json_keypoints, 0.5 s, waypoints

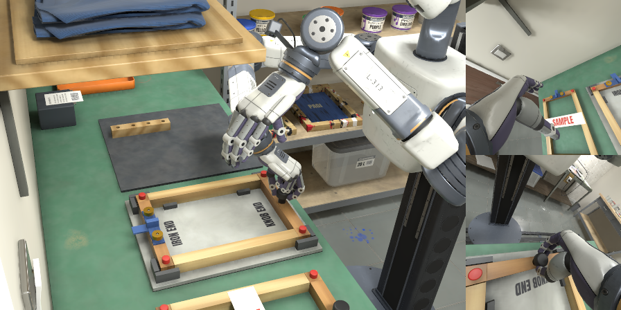R 405 -1 74, 0 0 -100, -80 60 0, 24, tips 12 27 124, 24 66 125, 7 67 125, -10 43 56, -22 42 51. L 611 254 412, 0 0 -100, -97 -24 0, 96, tips 15 12 123, 21 -106 124, 4 -106 125, -13 -107 122, -28 -104 102. Base. Camera 946 982 924, -31 -77 -56, -94 35 5
{"right": {"points": [405.0, -0.3, 193.8, 422.6, -14.2, 73.8, 387.1, 12.5, 73.7], "thumb": [11.9, 27.1, 124.3], "index": [24.1, 66.2, 125.0], "middle": [6.6, 66.9, 125.3], "ring": [-10.3, 42.6, 55.6], "little": [-22.1, 42.0, 50.8]}, "left": {"points": [611.1, 254.6, 531.6, 555.0, 240.6, 411.5, 667.7, 268.1, 411.7], "thumb": [15.1, 12.0, 123.1], "index": [21.1, -105.7, 124.2], "middle": [4.0, -106.2, 125.3], "ring": [-12.5, -106.9, 121.5], "little": [-28.1, -104.4, 102.2]}, "base": [0.0, 0.0, 0.000]}

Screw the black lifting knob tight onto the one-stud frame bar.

{"right": {"points": [405.0, -0.3, 193.8, 417.4, -10.0, 73.8, 392.4, 8.4, 73.8], "thumb": [14.9, 29.7, 123.7], "index": [23.9, 65.5, 124.7], "middle": [6.4, 65.7, 124.7], "ring": [-10.7, 42.1, 56.0], "little": [-21.4, 41.3, 51.2]}, "left": {"points": [611.3, 254.9, 531.6, 555.1, 240.9, 411.5, 667.8, 268.4, 411.7]}}
